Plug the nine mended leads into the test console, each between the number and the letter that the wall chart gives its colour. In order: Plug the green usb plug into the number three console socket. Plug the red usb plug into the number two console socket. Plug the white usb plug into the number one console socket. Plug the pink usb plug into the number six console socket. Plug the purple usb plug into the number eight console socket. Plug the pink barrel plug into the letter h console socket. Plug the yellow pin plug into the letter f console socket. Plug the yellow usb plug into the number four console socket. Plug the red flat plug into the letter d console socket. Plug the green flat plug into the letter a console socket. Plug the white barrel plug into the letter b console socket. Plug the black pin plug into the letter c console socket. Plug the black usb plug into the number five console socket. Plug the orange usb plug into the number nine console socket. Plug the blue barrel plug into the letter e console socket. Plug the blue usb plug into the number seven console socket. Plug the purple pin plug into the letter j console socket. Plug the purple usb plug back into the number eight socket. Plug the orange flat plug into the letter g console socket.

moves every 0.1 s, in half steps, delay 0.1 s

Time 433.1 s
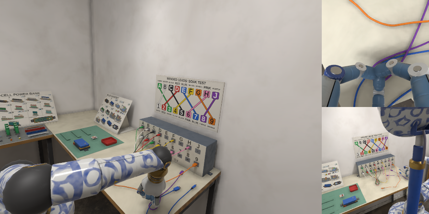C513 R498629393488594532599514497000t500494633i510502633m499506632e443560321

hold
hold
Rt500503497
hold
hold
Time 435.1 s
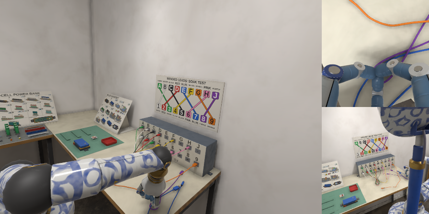C513 R498629392488594532599514497000t500493633i510502633m498506632e443560321

Rm499496499
hold
hold
hold
hold
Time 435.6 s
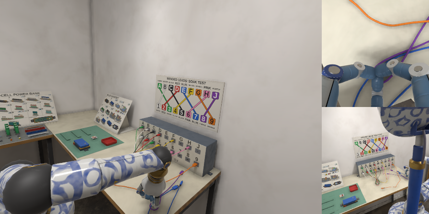C513 R498629392488594532599514497000t500493633i510502633m497505632e443560321

hold
hold
hold
hold
Rt500502498m500497499
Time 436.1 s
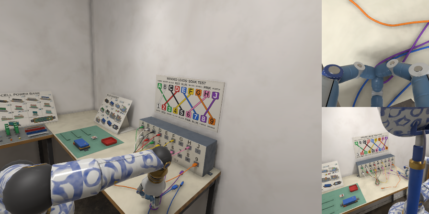C513 R498629393488594532599514497000t500493633i510502633m497505632e443560321

hold
hold
hold
hold
hold
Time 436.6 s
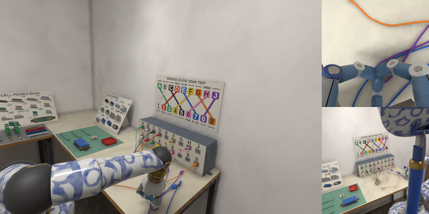C513 R498629393488594532599514497000t500493633i510502633m497505632e443560321

hold
hold
hold
hold
hold
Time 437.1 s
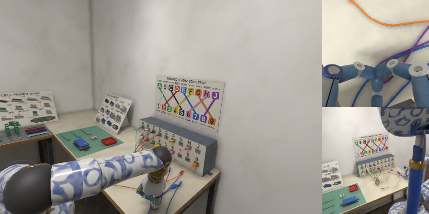C513 R498629393488594532599514497000t500493633i510502633m497505632e443560321

R505482509500512500500e499494503
R509464518501524502500
R516454530501538502500
R525454544501548502500
R535462560503556501500
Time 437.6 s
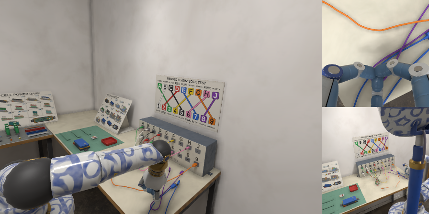C513 R501621397494594534596515476000t500493633i510502633m497505632e442553325

R542474572504560500500i496500498
R545484581504562500500
R549490584506564500500
R549492586507564497500e515472574
R548492582505562496500e515474580
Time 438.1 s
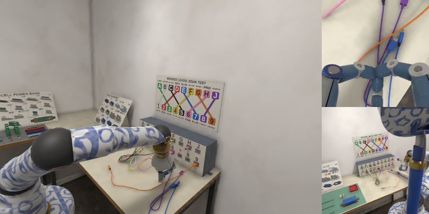C513 R513616418512593535568518429000t500493633i510502633m497505632e447544343

R539494571503552497500
R531496555502540495500
R521498535502528495500
R513498523503516497500
R506498511501508497500
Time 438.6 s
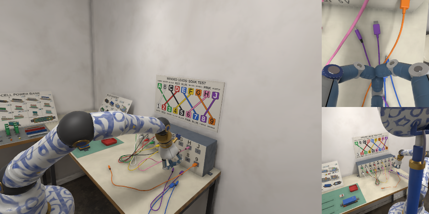C513 R522615432527592530537519409000t500493633i510502633m497505632e449541358

hold
R501500502
hold
R500500500
hold
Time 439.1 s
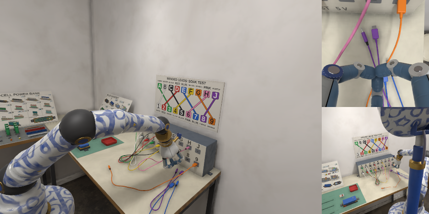C513 R523615434529591529535519408000t500493633i510502633m497505632e449540358

hold
hold
hold
hold
hold
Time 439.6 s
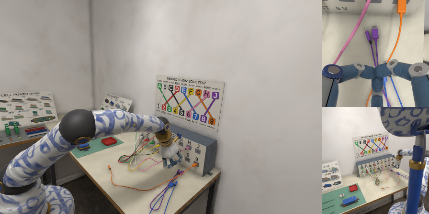C513 R523615433529591529535519408000t500493633i510502633m497505632e449540358

hold
hold
hold
hold
hold
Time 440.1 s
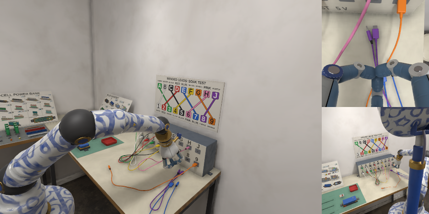C513 R523615433529591529535519408000t500493633i510502633m497505632e449540358

hold
hold
hold
hold
hold
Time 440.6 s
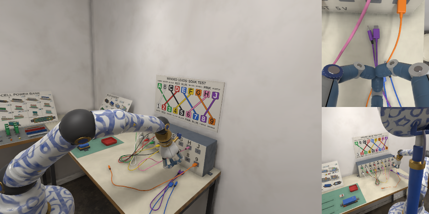C513 R523615433529591529535519408000t500493633i510502633m497505632e449540358

hold
hold
hold
hold
hold
